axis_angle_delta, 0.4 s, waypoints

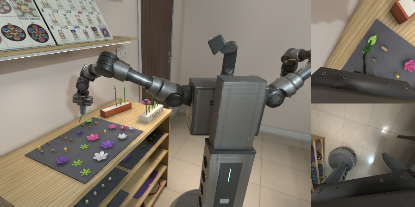R 361 -520 184, 0 0 -100, 0 -100 0, 110. L 227 824 109, 16 18 -97, -8 -98 -20, 5. Base. Camera -932 370 654, 92 -1 -38, -1 -100 1

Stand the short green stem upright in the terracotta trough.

right position: 0.0 0.0 0.0
left position: 9.3 -5.9 1.8; rotation: -0.11 -0.94 0.32 26.5; gripper: 0.0
base: 0.0 0.0 0.0
